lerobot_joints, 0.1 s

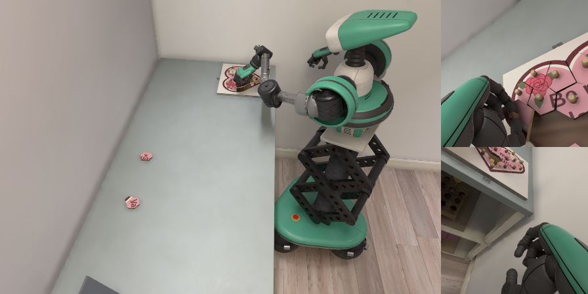R joints -14 26 46 134 59 -92 -21, 341 -402 884, 1 -1 -100, 97 25 0, 10, tips 18 29 107, 18 65 108, 6 43 74, -10 40 66, -21 39 59. L joints 78 -5 -72 58 25 -101 98, 605 -36 864, 1 0 -100, -71 -70 0, 1, tips 18 -34 106, 18 -57 108, 6 -44 66, -10 -42 59, -21 -40 54. Torso joints 225. Base. Camera -228 1300 1942, 42 -57 -70, -81 -59 0
{"right_j1.pos": -13.6, "right_j2.pos": 26.0, "right_j3.pos": 45.7, "right_j4.pos": 134.1, "right_j5.pos": 58.8, "right_j6.pos": -92.3, "right_j7.pos": -20.8, "right_grip.pos": 10, "right_thumb_x.pos": 18.0, "right_thumb_y.pos": 29.2, "right_thumb_z.pos": 106.5, "right_index_x.pos": 17.8, "right_index_y.pos": 64.6, "right_index_z.pos": 107.6, "right_middle_x.pos": 6.5, "right_middle_y.pos": 43.4, "right_middle_z.pos": 74.0, "right_ring_x.pos": -9.8, "right_ring_y.pos": 40.1, "right_ring_z.pos": 65.8, "right_little_x.pos": -21.2, "right_little_y.pos": 39.3, "right_little_z.pos": 59.3, "left_j1.pos": 77.5, "left_j2.pos": -4.9, "left_j3.pos": -72.2, "left_j4.pos": 58.3, "left_j5.pos": 25.0, "left_j6.pos": -101.1, "left_j7.pos": 98.0, "left_grip.pos": 1, "left_thumb_x.pos": 18.1, "left_thumb_y.pos": -34.1, "left_thumb_z.pos": 106.2, "left_index_x.pos": 18.5, "left_index_y.pos": -56.8, "left_index_z.pos": 107.8, "left_middle_x.pos": 6.4, "left_middle_y.pos": -44.3, "left_middle_z.pos": 66.0, "left_ring_x.pos": -9.6, "left_ring_y.pos": -41.5, "left_ring_z.pos": 58.9, "left_little_x.pos": -21.2, "left_little_y.pos": -40.1, "left_little_z.pos": 53.8, "t1.pos": 224.7, "forward.pos": 0.0, "left.pos": 0.0, "turn_left.pos": 0.0}

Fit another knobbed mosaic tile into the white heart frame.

{"right_j1.pos": -13.6, "right_j2.pos": 26.1, "right_j3.pos": 45.7, "right_j4.pos": 134.2, "right_j5.pos": 58.8, "right_j6.pos": -92.3, "right_j7.pos": -20.8, "right_grip.pos": 10, "right_thumb_x.pos": 18.0, "right_thumb_y.pos": 29.3, "right_thumb_z.pos": 106.3, "right_index_x.pos": 17.8, "right_index_y.pos": 64.6, "right_index_z.pos": 107.5, "right_middle_x.pos": 6.5, "right_middle_y.pos": 43.7, "right_middle_z.pos": 73.6, "right_ring_x.pos": -9.8, "right_ring_y.pos": 40.1, "right_ring_z.pos": 65.7, "right_little_x.pos": -21.0, "right_little_y.pos": 39.2, "right_little_z.pos": 59.3, "left_j1.pos": 77.6, "left_j2.pos": -4.6, "left_j3.pos": -73.8, "left_j4.pos": 58.9, "left_j5.pos": 25.1, "left_j6.pos": -100.7, "left_j7.pos": 98.4, "left_grip.pos": 0, "left_thumb_x.pos": 18.5, "left_thumb_y.pos": -37.1, "left_thumb_z.pos": 105.0, "left_index_x.pos": 19.0, "left_index_y.pos": -53.2, "left_index_z.pos": 105.9, "left_middle_x.pos": 6.4, "left_middle_y.pos": -44.3, "left_middle_z.pos": 66.0, "left_ring_x.pos": -9.7, "left_ring_y.pos": -41.7, "left_ring_z.pos": 58.5, "left_little_x.pos": -20.8, "left_little_y.pos": -40.1, "left_little_z.pos": 53.8, "t1.pos": 224.6, "forward.pos": -0.1, "left.pos": 0.0, "turn_left.pos": 0.0}
